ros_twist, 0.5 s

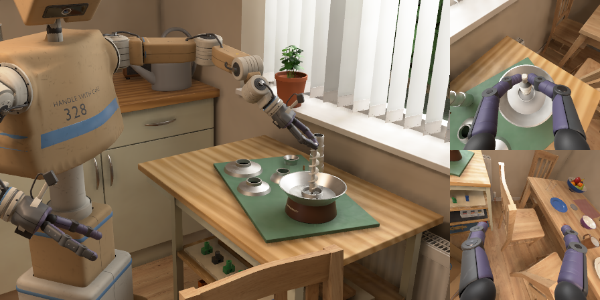R 359 -423 261, 82 28 -50, 46 -84 28, 126, tips 0 -74 146, 0 74 147. L 650 306 240, 76 4 -64, 5 -100 0, 7, tips 0 12 145, 0 -12 146. Base. Camera 857 -1149 776, -29 89 -36, 95 32 1

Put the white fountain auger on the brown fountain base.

right_twist: {linear: {x: 0.000, y: 0.000, z: 0.000}, angular: {x: 0.00, y: 0.00, z: 0.00}}
right_gripper: {position: 0.126}
right_thumb: {thumb_x: 0.000, thumb_y: 0.000, thumb_z: 0.000}
right_index: {index_x: 0.000, index_y: 0.000, index_z: 0.000}
left_twist: {linear: {x: 0.000, y: -0.002, z: -0.022}, angular: {x: 0.00, y: 0.00, z: 0.00}}
left_gripper: {position: 0.000}
left_thumb: {thumb_x: 0.000, thumb_y: 0.000, thumb_z: 0.000}
left_index: {index_x: 0.000, index_y: 0.000, index_z: 0.000}
cmd_vel: {linear: {x: 0.000, y: 0.000}, angular: {z: 0.000}}
